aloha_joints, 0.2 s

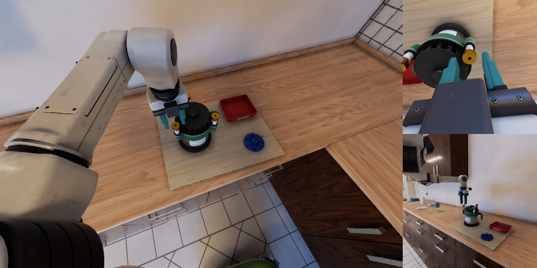R joints -69 82 89 88 -82 -90 154, 800 192 216, 0 0 -100, -10 99 0, 42. Torso joints 588. Base. Head -14 59. Camera 508 178 600, 50 -13 -86, -25 -97 0
[-1.199, 1.430, 1.559, 1.543, -1.430, -1.576, 2.695, 0.45, 0.588, 0.000, 0.000, 0.000, -0.250, 1.026]

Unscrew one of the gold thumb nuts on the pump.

[-1.198, 1.422, 1.565, 1.542, -1.422, -1.570, 2.692, 0.45, 0.588, 0.000, 0.000, 0.000, -0.248, 1.025]
